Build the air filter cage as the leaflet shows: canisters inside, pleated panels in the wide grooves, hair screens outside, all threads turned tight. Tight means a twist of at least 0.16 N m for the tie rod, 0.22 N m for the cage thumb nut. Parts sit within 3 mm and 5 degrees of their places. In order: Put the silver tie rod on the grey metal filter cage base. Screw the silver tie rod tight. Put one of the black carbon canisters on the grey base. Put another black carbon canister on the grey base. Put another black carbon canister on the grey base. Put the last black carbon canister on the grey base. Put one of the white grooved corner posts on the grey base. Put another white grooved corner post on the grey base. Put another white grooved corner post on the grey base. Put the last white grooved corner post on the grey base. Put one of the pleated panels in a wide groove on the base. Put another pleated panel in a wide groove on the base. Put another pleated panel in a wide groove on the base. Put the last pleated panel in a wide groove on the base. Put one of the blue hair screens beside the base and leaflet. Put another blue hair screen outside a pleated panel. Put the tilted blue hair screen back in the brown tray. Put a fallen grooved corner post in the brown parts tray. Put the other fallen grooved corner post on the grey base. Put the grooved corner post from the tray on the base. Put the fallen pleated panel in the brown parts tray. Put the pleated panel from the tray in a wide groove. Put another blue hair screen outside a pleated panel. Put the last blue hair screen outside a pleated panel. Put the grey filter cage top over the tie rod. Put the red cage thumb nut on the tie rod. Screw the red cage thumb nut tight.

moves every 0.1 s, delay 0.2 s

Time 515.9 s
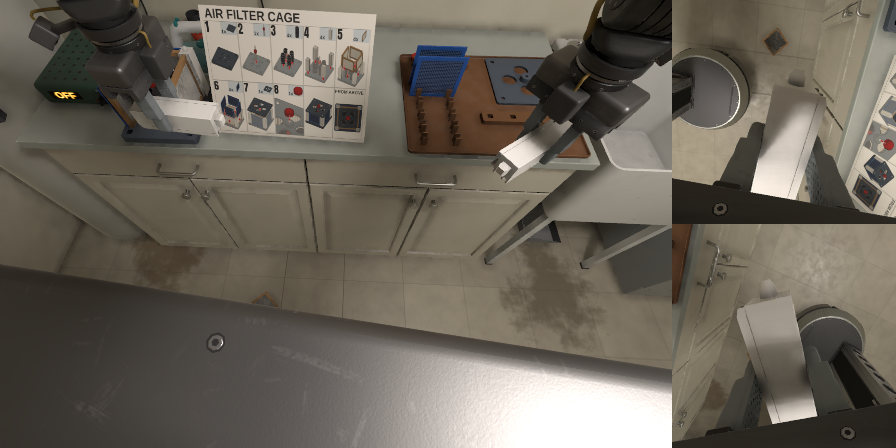C563 R576592329500600500555500416035e623505297 L434592346501600501515499599035e383507319 E509563

B560500501
B563500501
B566500500
B567500500
B565500500
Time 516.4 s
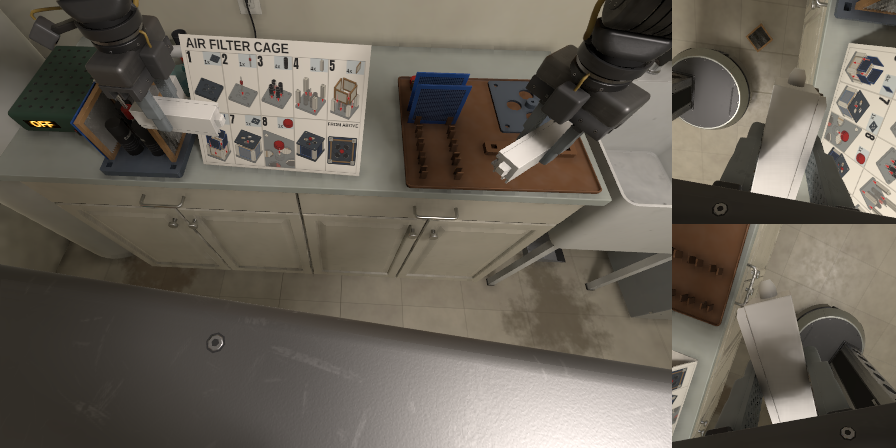C563 R576592329500600500555500416035e623505297 L434593346501600500515500599035e383507320 E509563

B563500500
B558500500
B553500500
B547500500
B539500500
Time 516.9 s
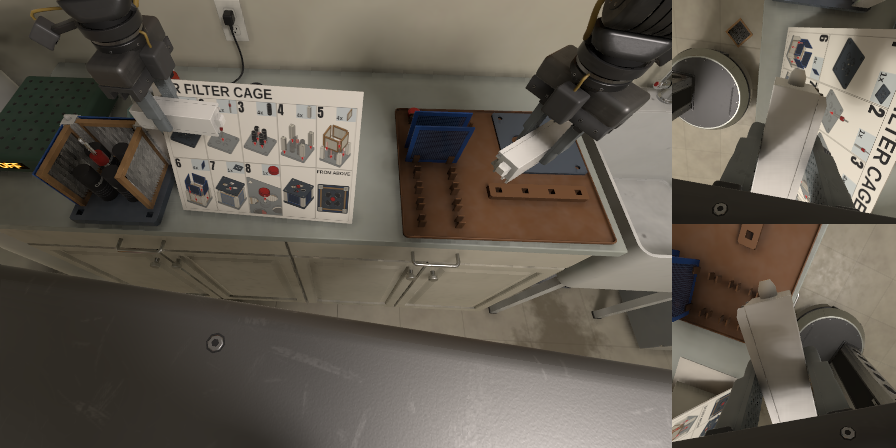C563 R576593329500600500555500416035e623505295 L434593345500600500515500599035e383507318 E509563

B531500500
B520500500
B510500500
B503500497
B500500489
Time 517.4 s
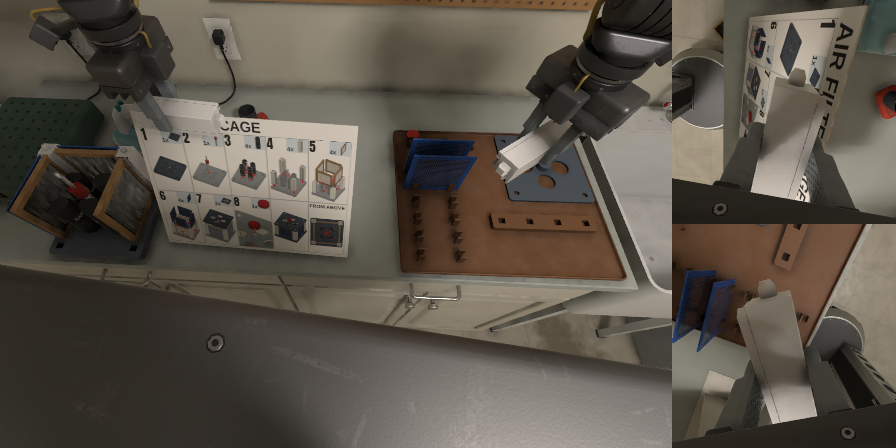C563 R576593328500600499555500416035e622505291 L434593345500600499515500599035e382507314 E509563

B499500478
R502500500 L502500501 B499500468
B500500458
L503500501 B500500449
R502500499 L502499500 B500500441
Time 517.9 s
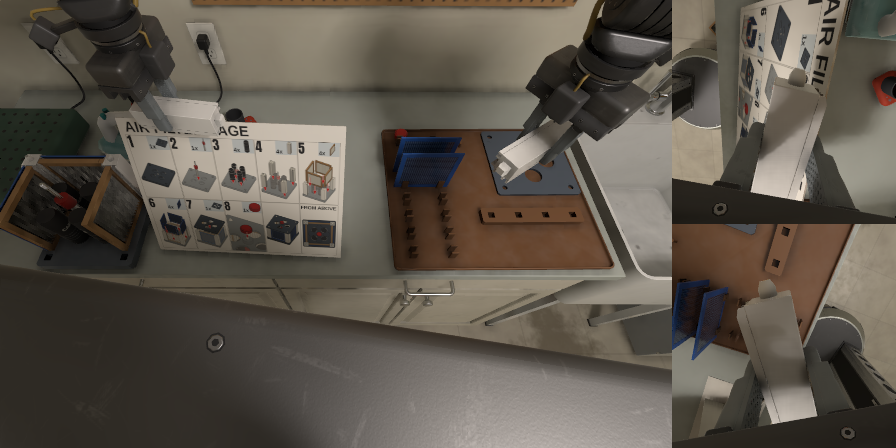C563 R576592329500600500555500416036e624505290 L434593345501600500515500599035e385507318 E509563

B500500434
B500500428
L501499499 B500500425
R501500500500501500500 B500500423
B500500421
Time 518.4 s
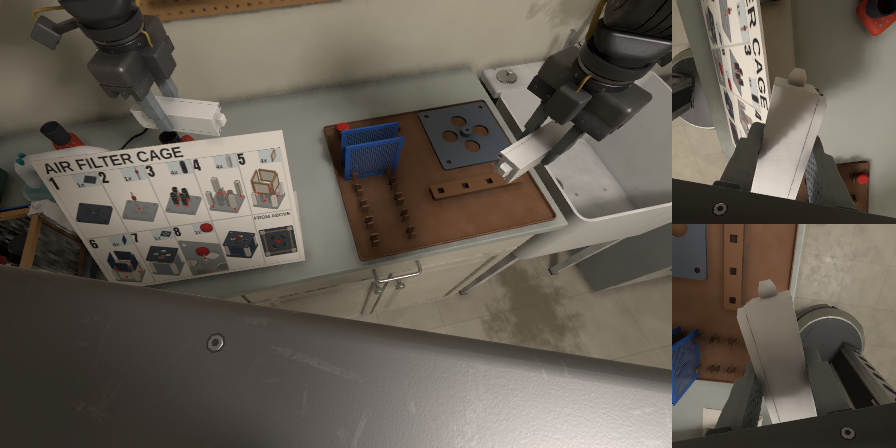C563 R576592329500600500555500416035e625505289 L434593346501600500515500599035e386507319 E509563

B500500421
B500500422
B500500427
B500500432
B500500438
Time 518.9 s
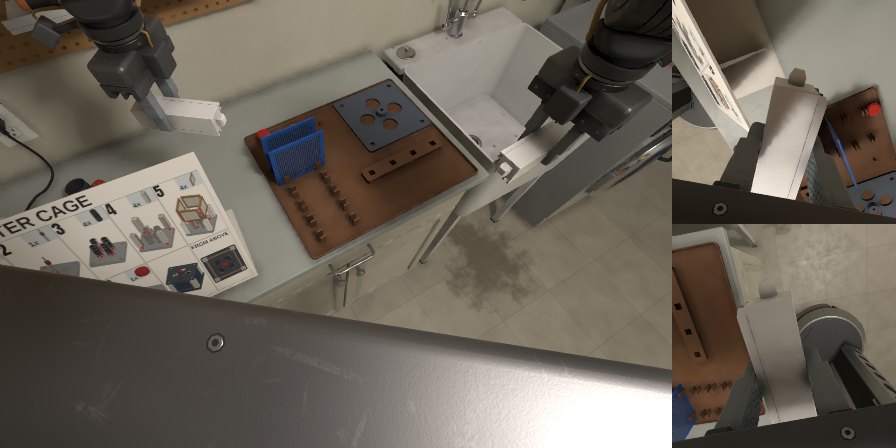C563 R576592328500600500554500416035e624505289 L434593345500600500515500599035e385507319 E509563

B500500445
B500500454
R498499500 B500500464
B500500475
L498500499 B500500485
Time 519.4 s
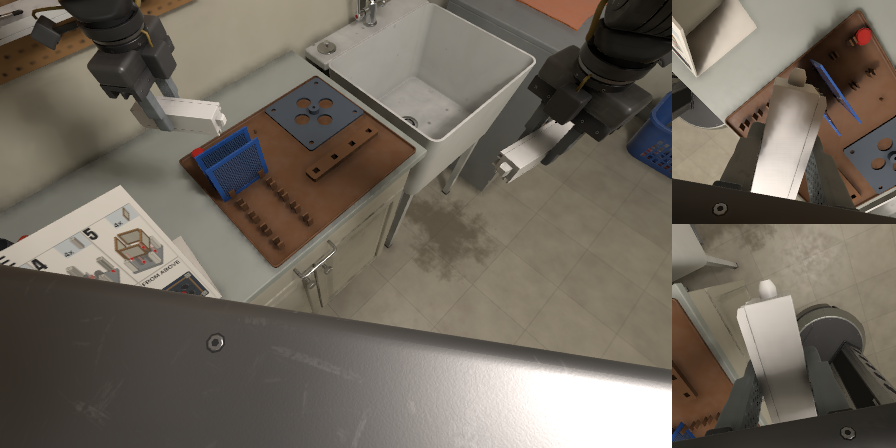C563 R576592328500600500554500416035e623505291 L434593345500600500515500599035e384507317 E509563

R498500500500499500500 L497500499
hold
hold
hold
hold
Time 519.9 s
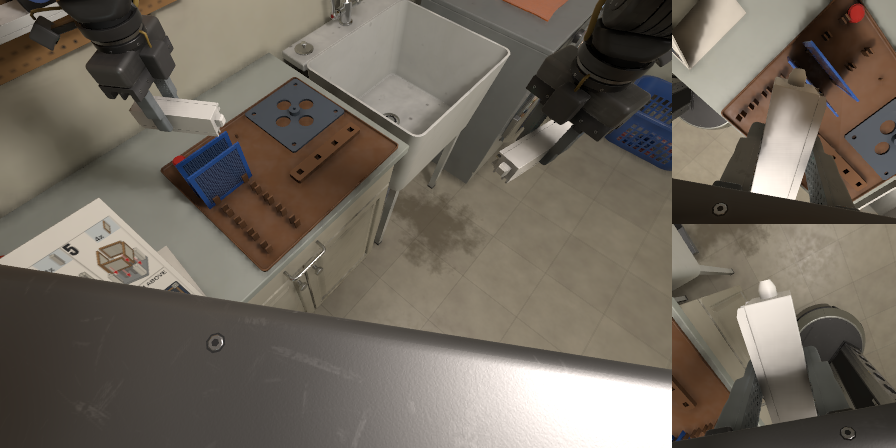C563 R576592329500600500555500416035e623505293 L434593345501600500515500599035e383507316 E509563

hold
E510488
E532465
E555442
E563434
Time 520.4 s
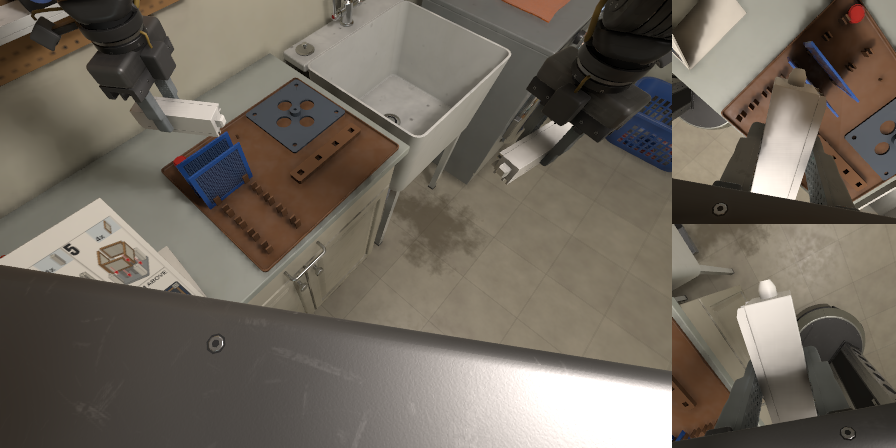C561 R578593327500600500553500415035e624505290 L436593346500600500517500599035e384508318 E510562

E549448
hold
hold
hold
hold
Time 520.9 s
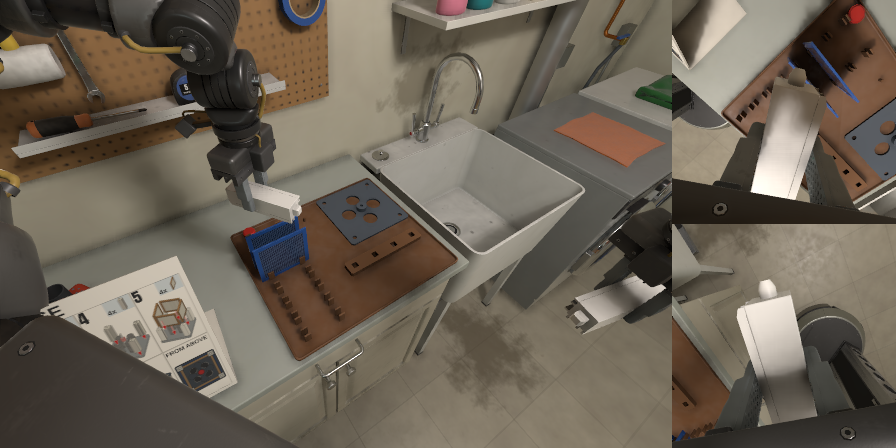C546 R598598300500600500530500405036e634510253 L466598355501600500541500591035e409513340 E524546

hold
hold
L502500501500507500500
L505500502500515500500
L507501503500524500500
L509502504500531500500
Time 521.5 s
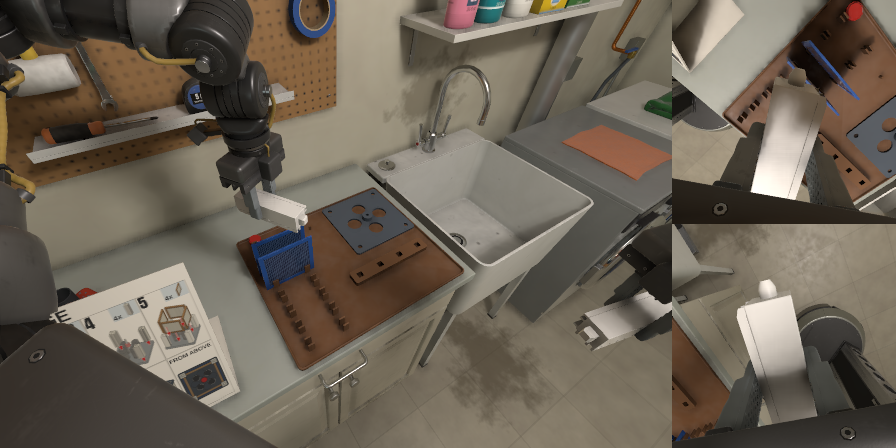C546 R599598300500600500530500404036e634511252 L468598355500600500550500586035e411513341 E525546

L511502506500534500500
L513502506500534500500e515495503
L515502507501534500500
L516502508501535500500
L518503509500535500500
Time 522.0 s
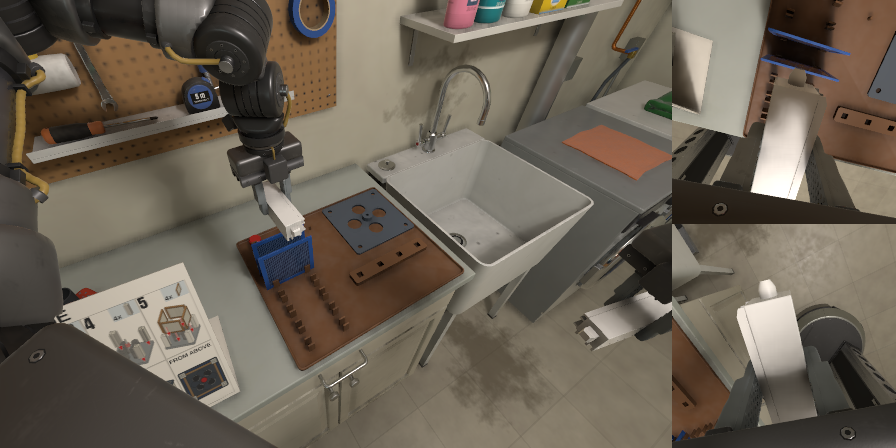C546 R599598300500600500530500404036e634510252 L474599358500600500589500545035e417511343 E525546

L519503510500535500500
L519504510500535500500
L519504510500535499500e522497503
L520503510500535499500
L519503510501535500500
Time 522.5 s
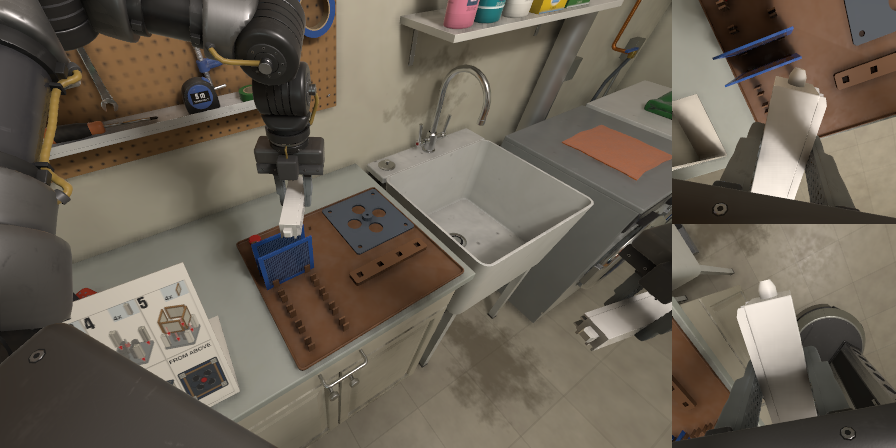C546 R599598300500600500530500404036e634510252 L483601363500600499599500484035e428511345 E525546

L519503510501535500500
L519503510500534500500
L520504510500535500500e521505504
L519504510500535500500e520506504
L519503510500534499500
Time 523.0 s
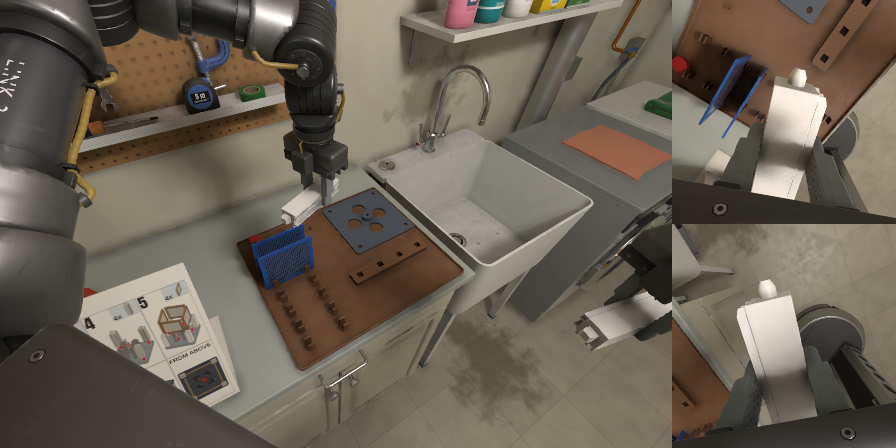C546 R599598300500600500530500404036e634511252 L494603368499600500571500429035e440511347 E525546

L518503509500534499500
L517503508501535500500e518506502
L516503507501535500500
L514502507500535500500
L511501507500535500500e513502499
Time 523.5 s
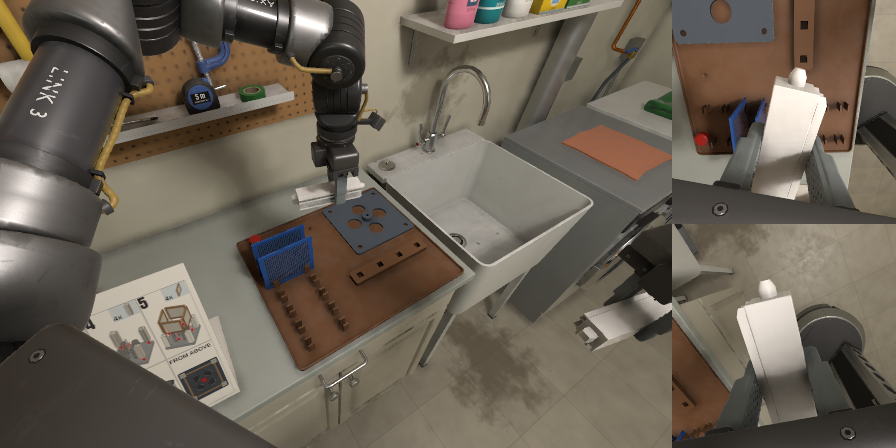C546 R599598300500600500530500404036e634511252 L503605373500600500517500401035e450514348 E525546

L509501505500535500500e510505501
L507501503500533500500
L505501502500527500500
L504501502500520500500
L502500501500510500500e501503501
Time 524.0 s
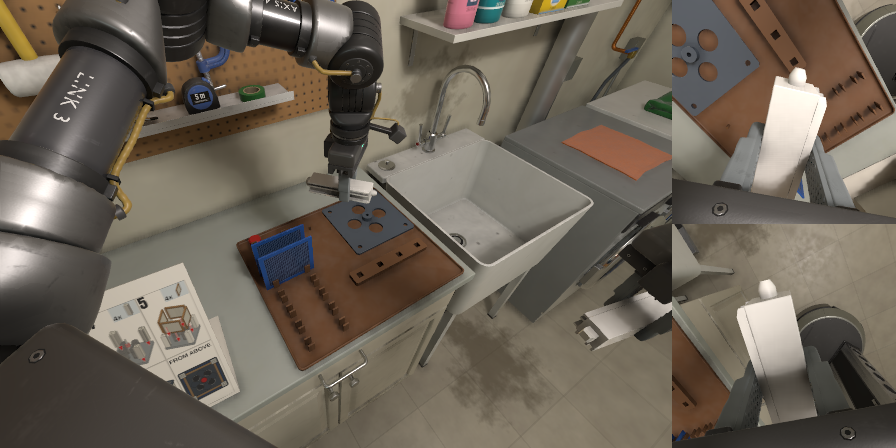C546 R599598300500600500530500404036e634511252 L507606375500600500460500408035e456515347 E525546

hold
hold
L500499500
hold
B500500495
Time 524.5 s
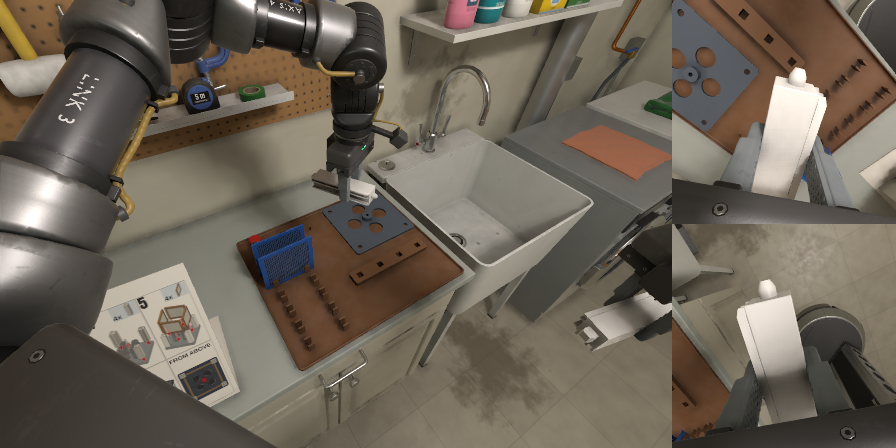C546 R599598300500600500530500404036e634511252 L508606376500600500452500412035e456516348 E525546

B500500480
B500500462
R502500498 L503499498 B500500451
B500500450
B500500457
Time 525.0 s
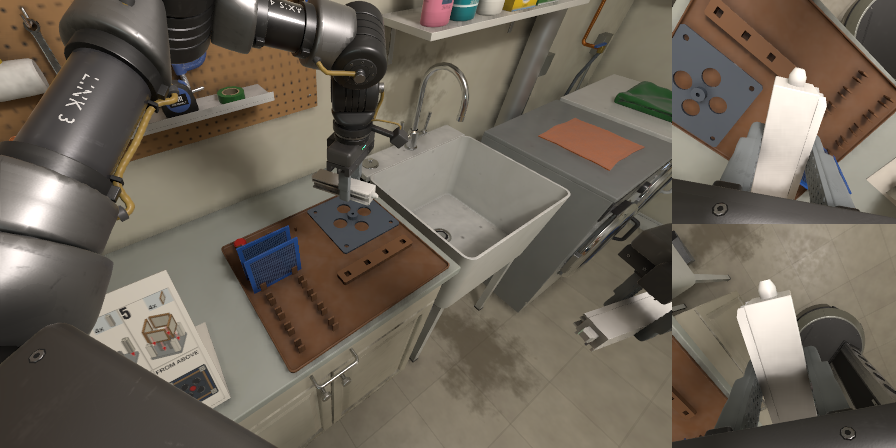C546 R599598299500600500530500404036e635511252 L508606376500600500452500412035e457515347 E525546

L499500500 B500500472
hold
L494501502500500499500
hold
R499500501
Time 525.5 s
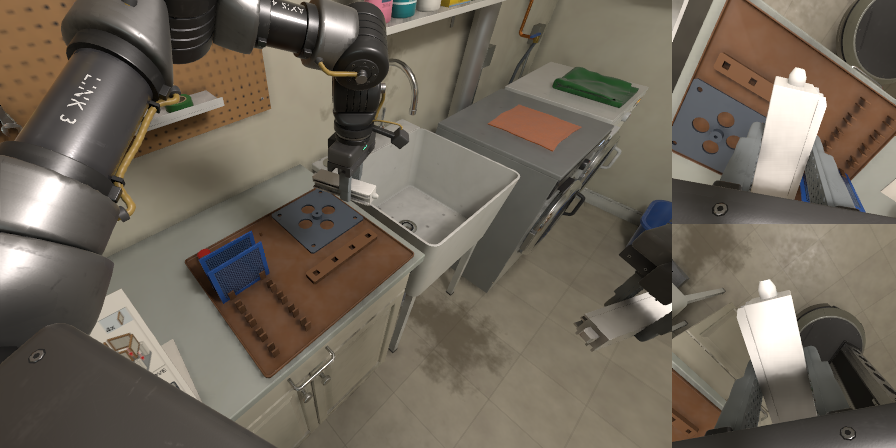C546 R599598300500600500530500404036e634511252 L508606376500600500452500412035e456516348 E525546

hold
hold
hold
R499499500
hold
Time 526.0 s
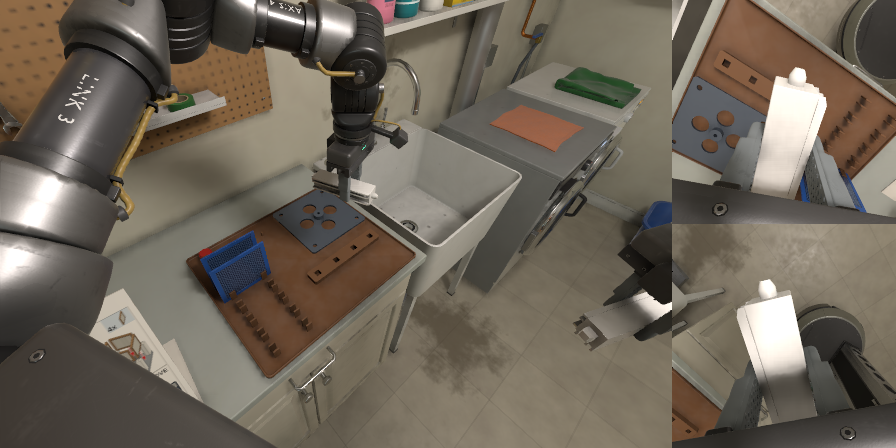C546 R599598300500600500530500404036e633511253 L508606376500600500452500412035e455516348 E525546

hold
hold
L499499499
L498500499500500499500
L498505499497500495500
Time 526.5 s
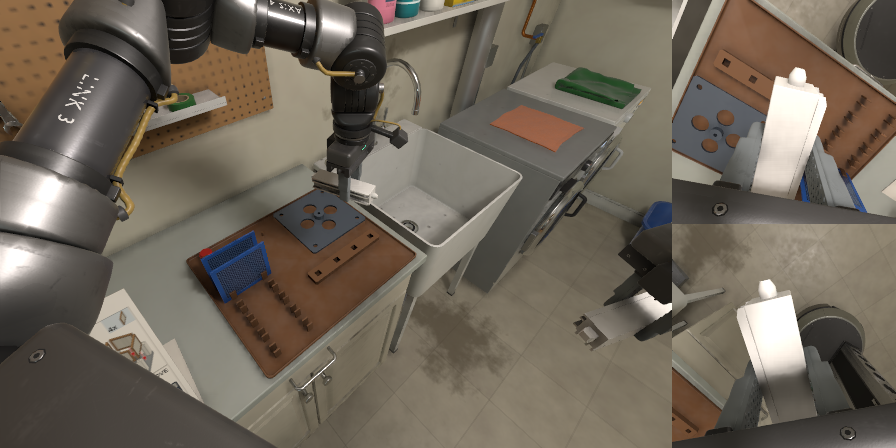C546 R599598300500600500530500404036e634511252 L508606376500600500452500412035e456516348 E525546

L500511499494500490500
L503516498491500483500
L505518497488500478500
L505519497487499476500
L506519497487500475500
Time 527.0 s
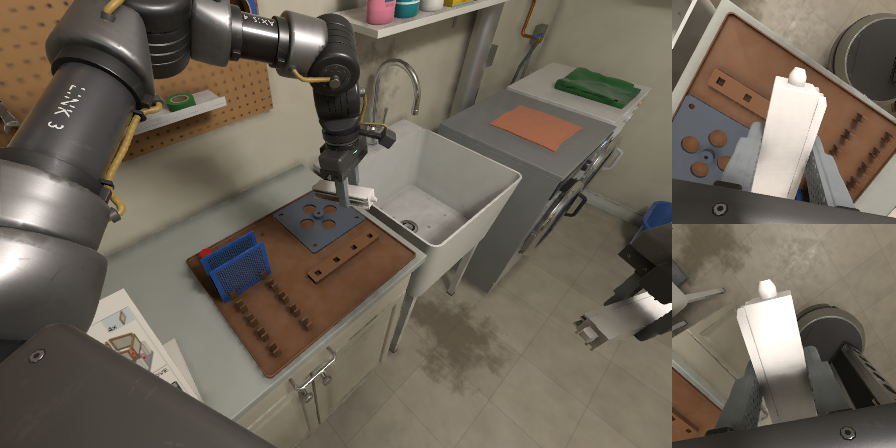C546 R599598300500600500530500404036e634511252 L509612375521597488452500412035e443524352 E525546

L506518496487500475500
L506516497487500475500
L505516497487499474500
L505517498487499474500
L504516498486500475500
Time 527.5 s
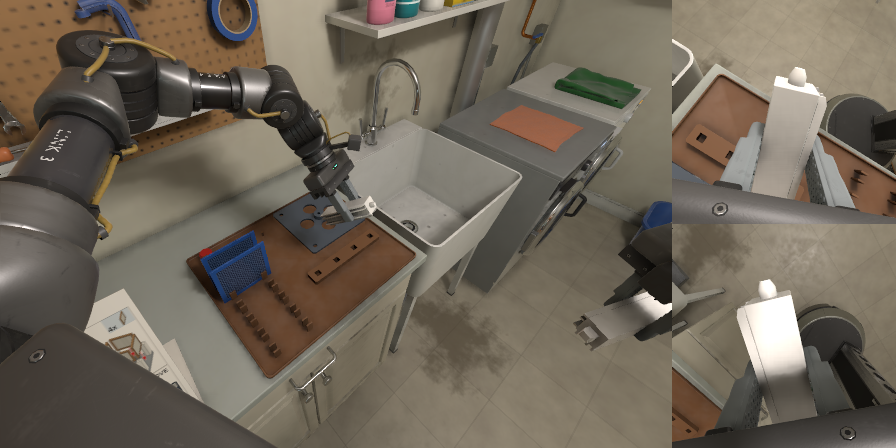C546 R599598300500600500530500404036e634511252 L512621373558575468453500412035e424546354 E525546

L503515498486500475500
L503515498487500475500
L503515498487500475500
L503515498487500475500
L501515498487499476500
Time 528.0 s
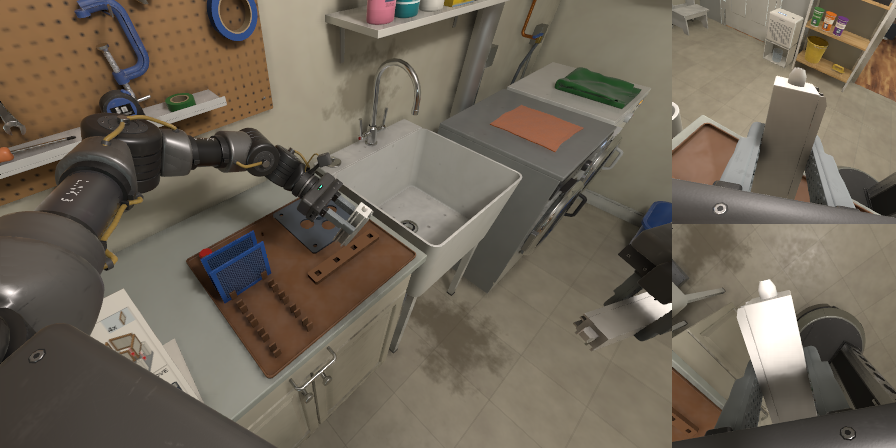C546 R599598300500600500530500404036e634511252 L513629372582534455452500412035e420572351 E525546

L500517499490499480500
L500519499493499486500
L501525499496500493500
L501530498
L502527499
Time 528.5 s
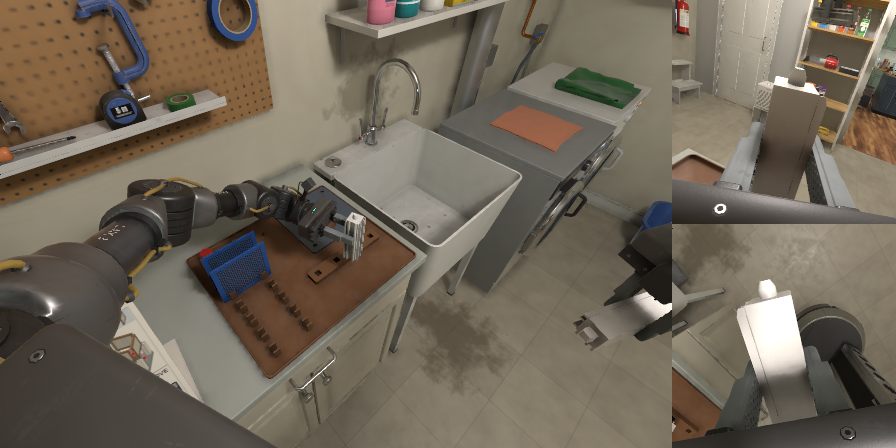C546 R599598300500600500530500404036e634511252 L513639372588502453453500412035e429594345 E525546

L501520499500500500500
L501515500
L500511500
L500506499
L500502499
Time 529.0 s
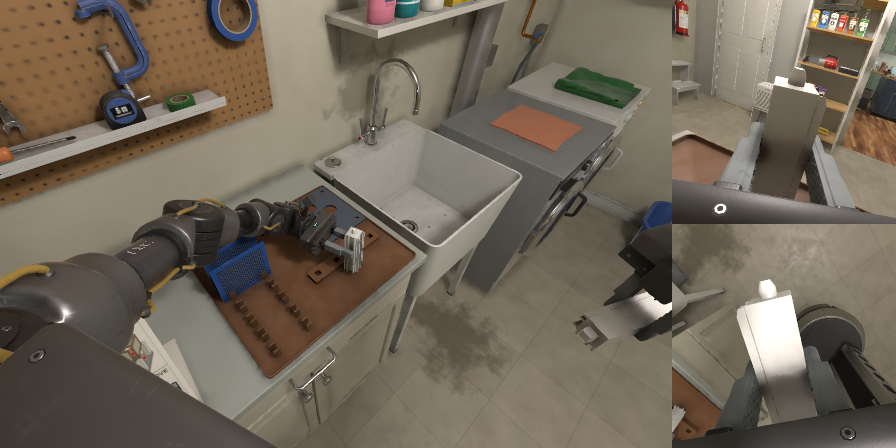C546 R599598300500600500530500404036e634511252 L514649372588501453453500412035e438601342 E525546

hold
hold
L504499496
L507498493
L508497491
L507497491
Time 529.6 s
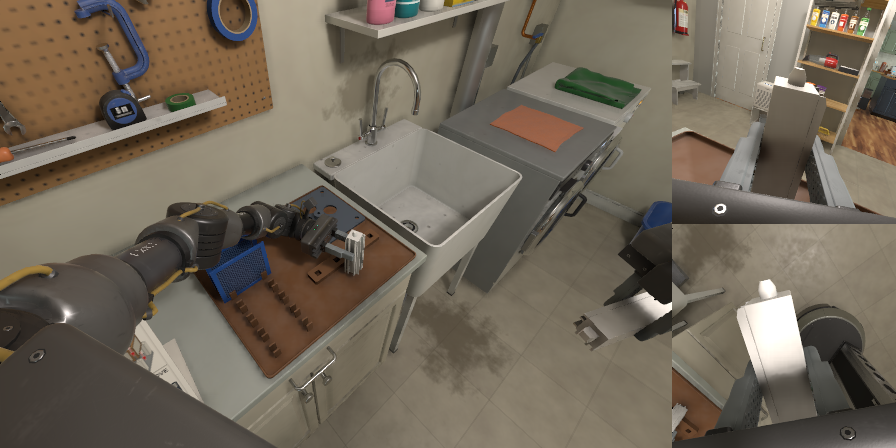C546 R599598300500600500530500404036e634511252 L515649371588502453452500412035e437601342 E525546

L504498494
hold
hold
B501500500
B509500500
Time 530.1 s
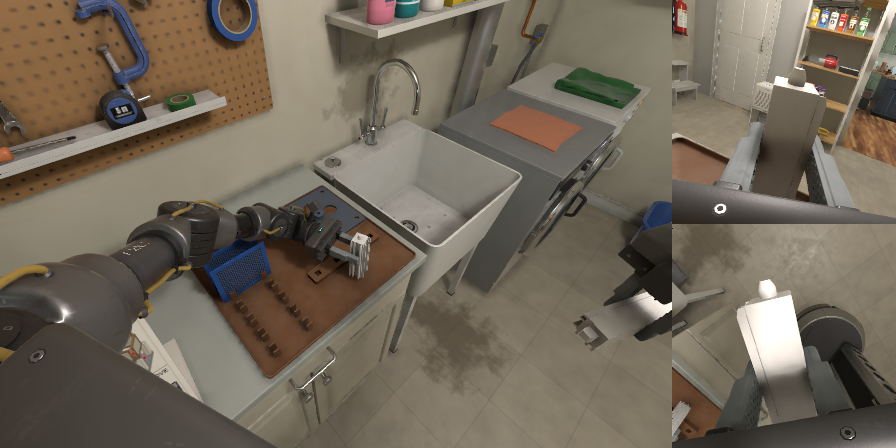C546 R599598300500600500530500404036e634511252 L517649368588502453453500412035e435601342 E525546

B521500500
B529500500
B526500500
B515500500
hold
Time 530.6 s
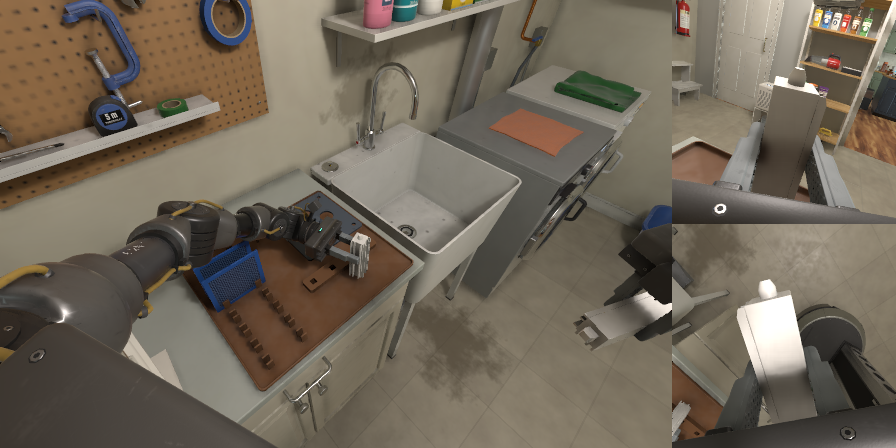C546 R599598299500600500530500404036e634511251 L517649368588502453453500412035e434601341 E525546

hold
hold
hold
hold
hold
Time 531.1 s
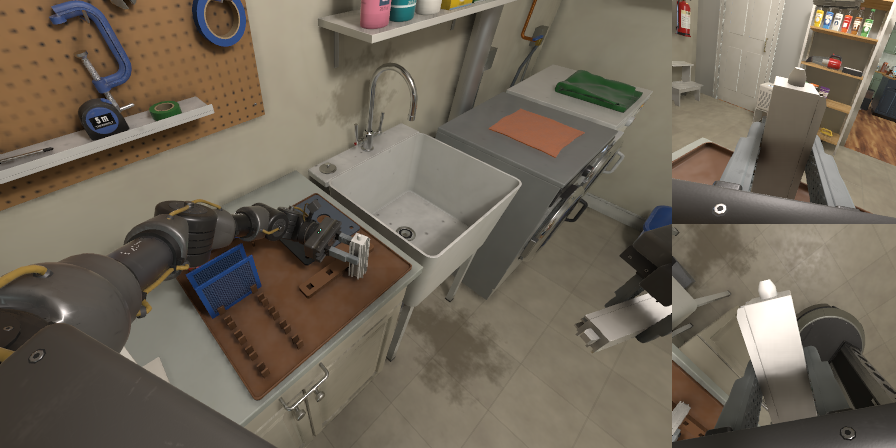C545 R599597300500600501530501404035e635511254 L517648369588502453453501412035e436601345 E525546

L503503505
hold
hold
hold
L502501497
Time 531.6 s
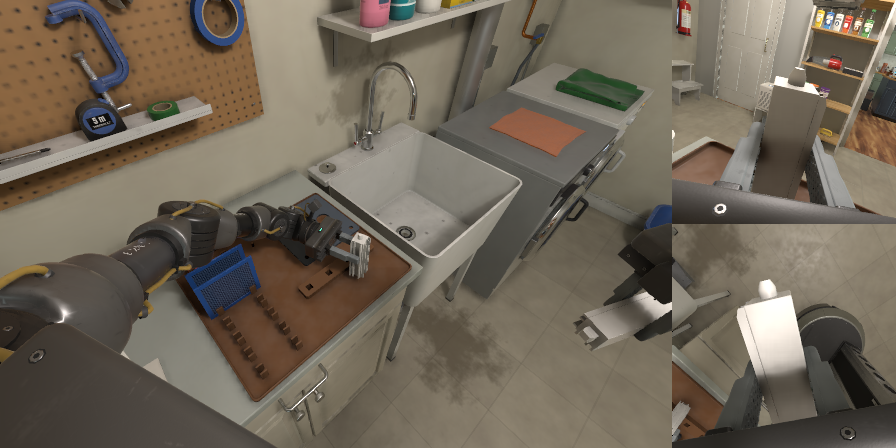C546 R599598300500600500530500404036e634511252 L517648368588502452452500412035e435601342 E525546

L505504498
L504504499
hold
L499499498
hold
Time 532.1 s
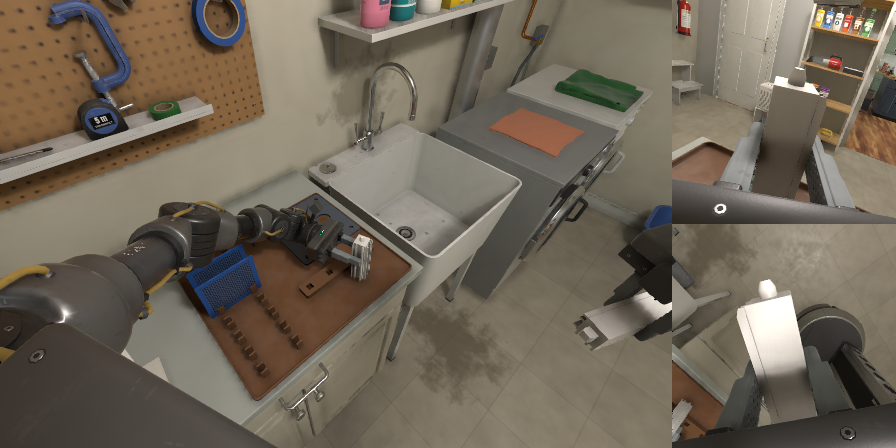C546 R599598299500600500530500404036e634511252 L518649367588502453453500412035e435601341 E525546

hold
hold
L500501500
L500501500
L500502499
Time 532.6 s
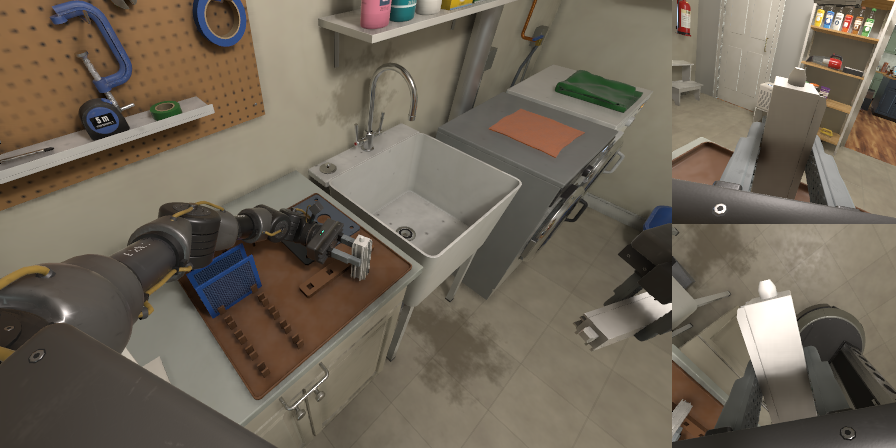C546 R599598300500600500530500404036e634511252 L518649367588502453453500412035e435601342 E525546

hold
L500502500
L500502501
L500502500
L500502499
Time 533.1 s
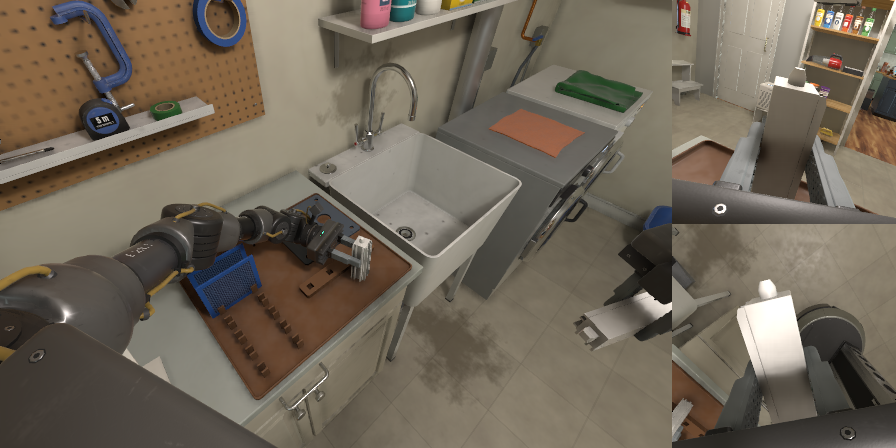C546 R599598300500600500530500404036e634511252 L518651367588502453453500412035e436602341 E525546

hold
L500501500
hold
hold
L500500500
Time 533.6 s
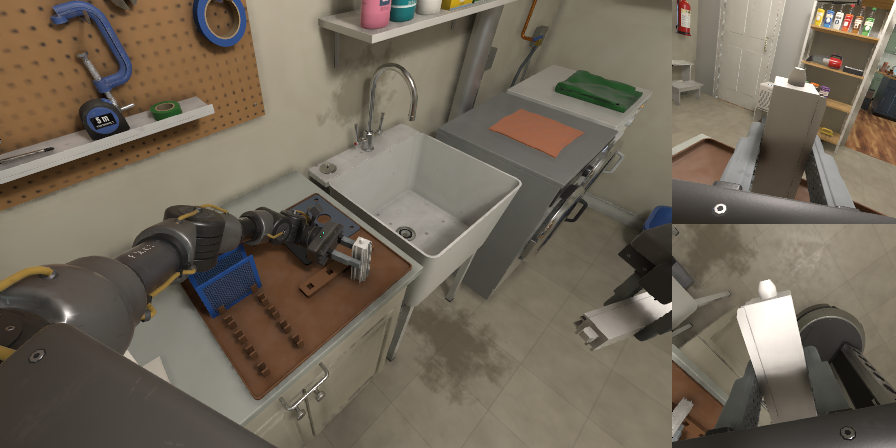C546 R599598300500600500530500404036e634511252 L518651367588501453453500412035e437603341 E525546

hold
hold
hold
hold
hold
L500500500500500500520
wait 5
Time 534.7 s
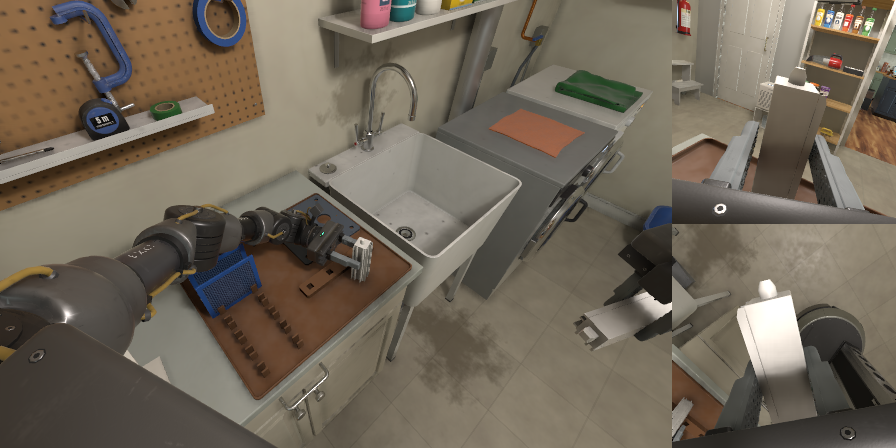C546 R599598300500600500530500404036e634511252 L518651367588502453453500412056e437603341 E525546

L496498502
L489496505
L483494509
L480493510
L481489510
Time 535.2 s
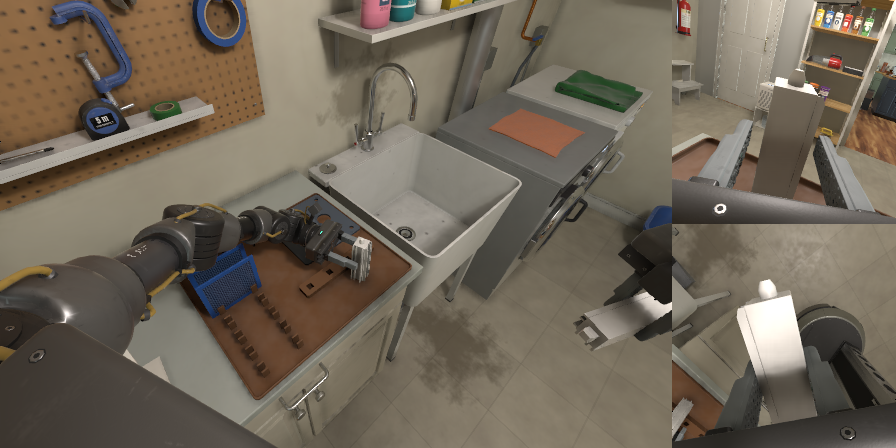C546 R599598300500600500530500404036e634511252 L515650369588502453453500412055e435602342 E525546

L484484509
L489476506
L495468502
L498462501
L499460500
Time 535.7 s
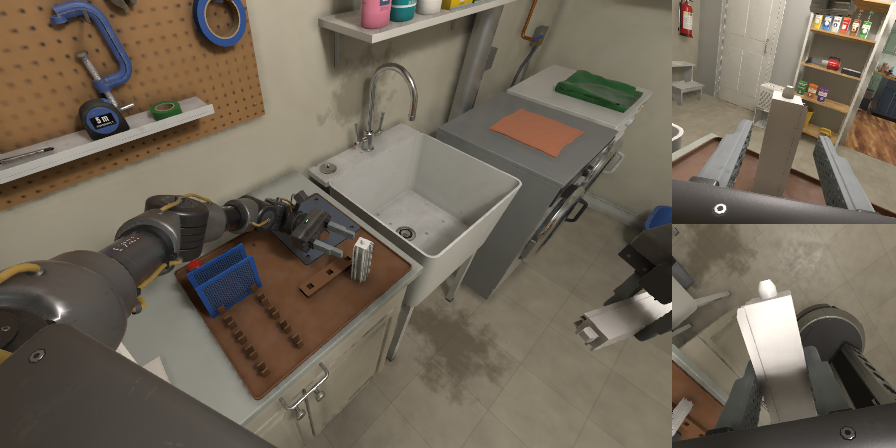C546 R599598300500600500530500404036e634511252 L508642373588502453453500412055e426595344 E525546

L500460500
L500461500
L500467500502500503500
L500478500504500508500
L500487500507500514500
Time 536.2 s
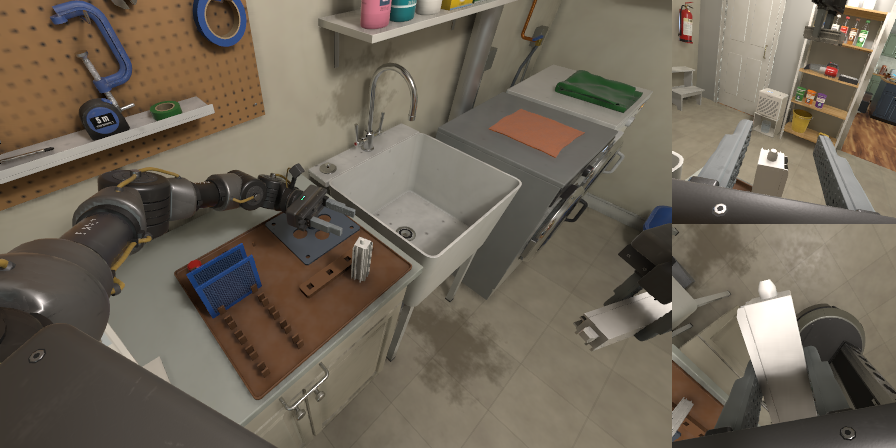C546 R599598300500600500530500404036e634511252 L508622373588502453453500412055e415583346 E525546

L499492500510500519500
L499492500513501523500
L498492501513501525500
L497492501513500524500e506451505
L496493501513500524500e509456504
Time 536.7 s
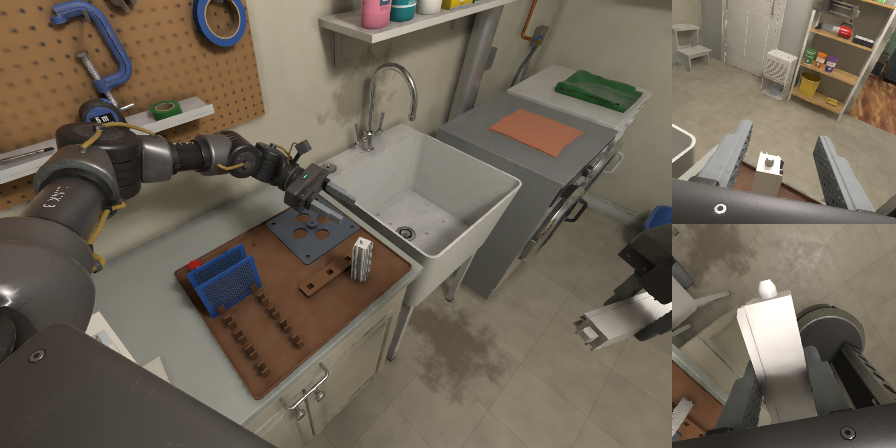C546 R599598300500600500530500404035e634511252 L507616373582535456453500412055e413559350 E525546

L496492502514501525500
L496491503513501525500
L496489503513500524500
L496490502513500525500
L495490502513500525500
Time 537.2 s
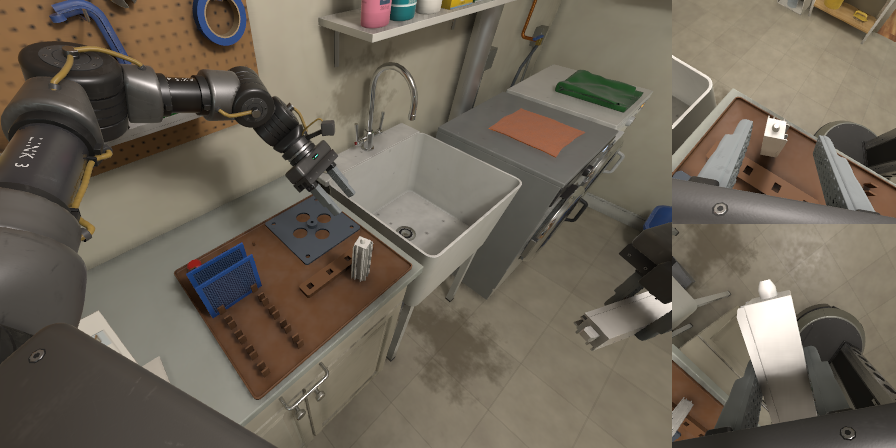C546 R599598300500600500530500404036e634510252 L505611374558575468452500412055e420537352 E525546

L495490502513500525500
L495491503513500524500
L495491503513501525500
L496493502511500522500
L497494501509500517500e535486495
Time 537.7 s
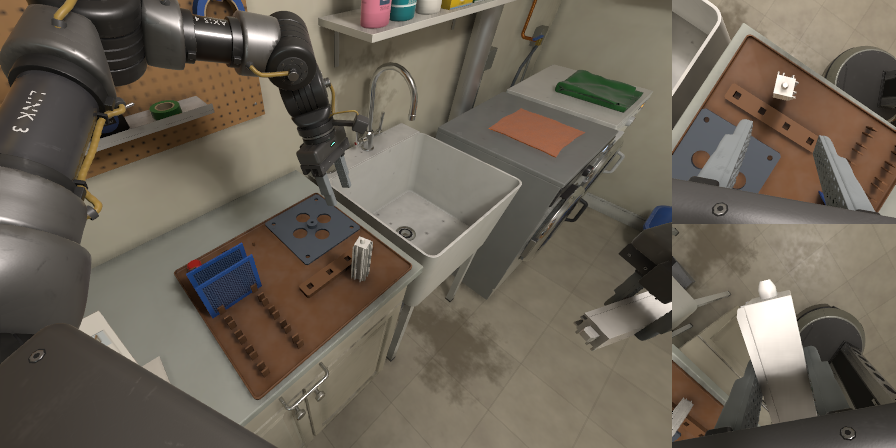C546 R599598300500600500530500404036e634510252 L502607376521597489453500412055e439518350 E525546

L498497500506500510500e521497499
hold
L499501501500500502500
hold
L501500499500500500500
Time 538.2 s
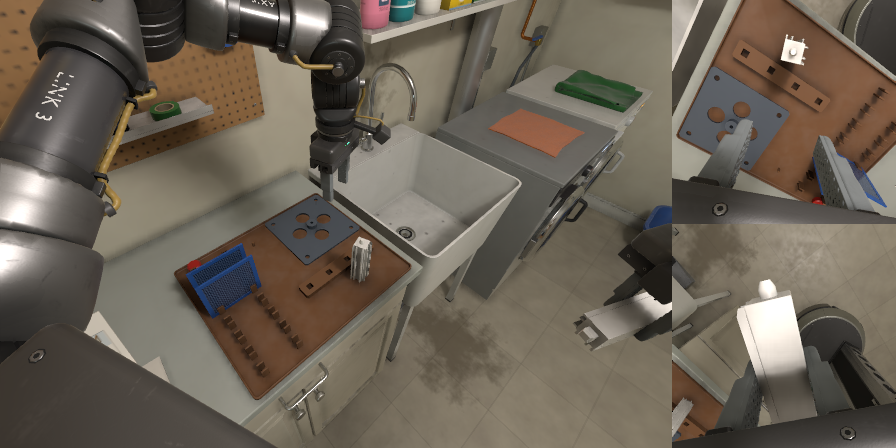C546 R599598300500600500530500404036e634511252 L501605377500600500453500412055e449515348 E525546

L501500499
hold
L501500499500500500495
L510503494
L522505488
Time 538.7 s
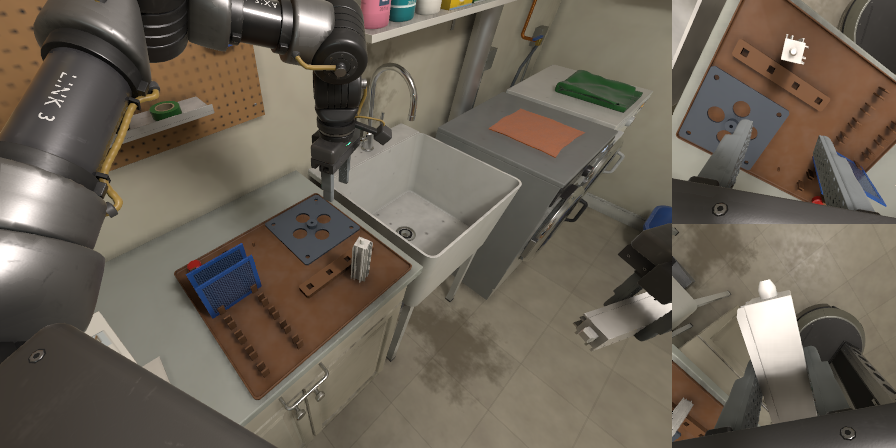C546 R599598300500600500530500404036e634511252 L501605377500600500453500412055e449515348 E525546

L537508480
L546512475
L542524477
L531533483
L516534491
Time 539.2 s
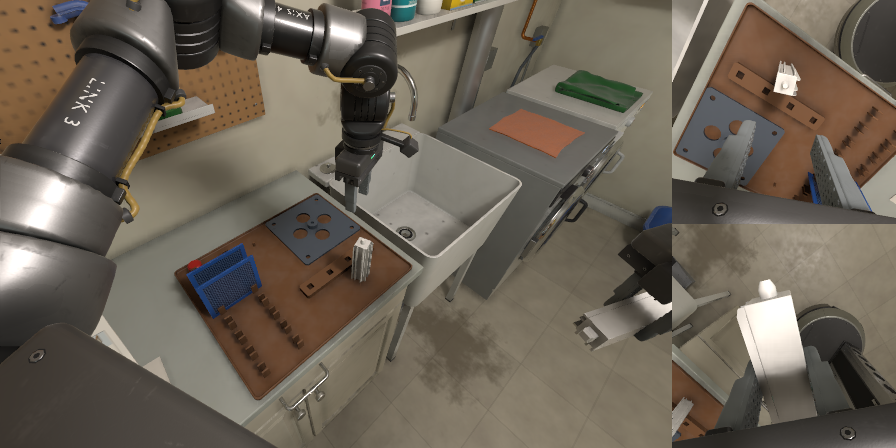C546 R599598300500600500530500404036e634511252 L516609368499600500453500412050e463520348 E525546

L504526498
L498515500
L499505500
hold
hold
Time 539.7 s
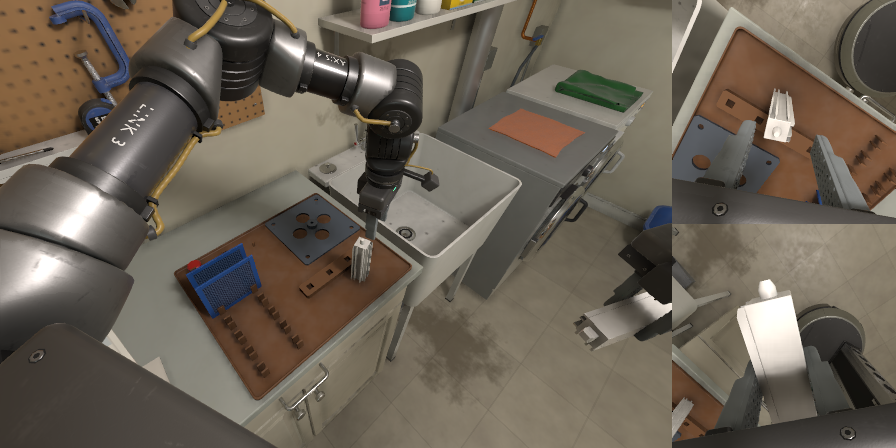C546 R599598300500600500530500404036e634511252 L522622365500600500453500412050e468527349 E525546

hold
L496509502
L492521504
L488535506
L487544507
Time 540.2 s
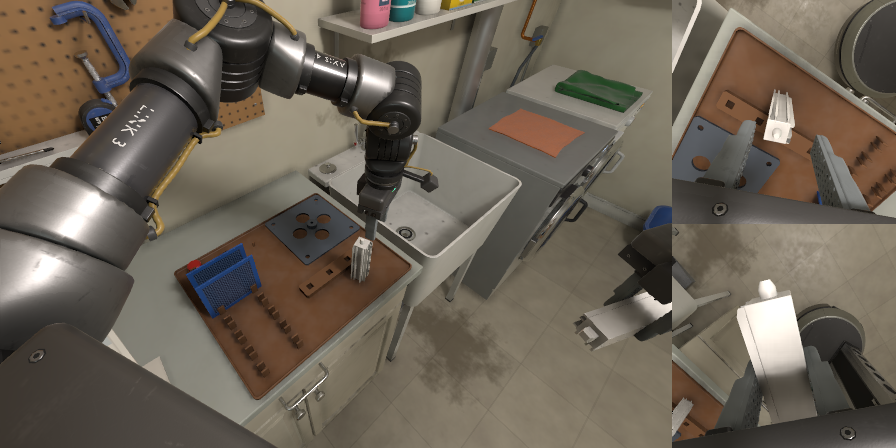C546 R599598300500600500530500404036e634511252 L521624366500600500453500412050e467530350 E525546

L489547506
L495543503
L498532501
L500522500
L500510499
